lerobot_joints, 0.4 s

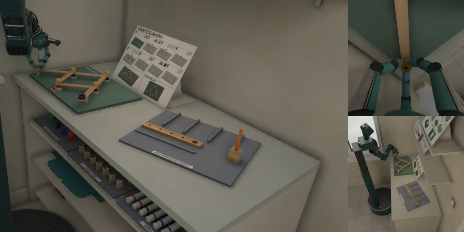R joints -46 30 77 -30 -80 -132, 471 329 842, 0 0 -100, -100 6 0, 21, tips 0 -17 152, 15 9 152, -18 10 153. Torso joints 671. Base. Camera -629 -916 1393, 82 38 -43, 47 -88 12
{"j1.pos": -46.1, "j2.pos": 30.1, "j3.pos": 77.3, "j4.pos": -29.7, "j5.pos": -80.4, "j6.pos": -132.3, "grip.pos": 14, "thumb_x.pos": 0.0, "thumb_y.pos": -17.3, "thumb_z.pos": 152.4, "index_x.pos": 15.5, "index_y.pos": 8.9, "index_z.pos": 152.2, "middle_x.pos": -17.8, "middle_y.pos": 10.3, "middle_z.pos": 152.6, "t1.pos": 670.7, "forward.pos": 0.0, "left.pos": 0.0, "turn_left.pos": 0.0}

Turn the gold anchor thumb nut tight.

{"j1.pos": -47.9, "j2.pos": 40.5, "j3.pos": 58.2, "j4.pos": -40.3, "j5.pos": -99.7, "j6.pos": -91.8, "grip.pos": 3, "thumb_x.pos": 0.0, "thumb_y.pos": -5.7, "thumb_z.pos": 146.9, "index_x.pos": 1.5, "index_y.pos": 1.0, "index_z.pos": 144.7, "middle_x.pos": -2.8, "middle_y.pos": 1.2, "middle_z.pos": 145.1, "t1.pos": 670.7, "forward.pos": -0.1, "left.pos": 0.0, "turn_left.pos": 0.0}
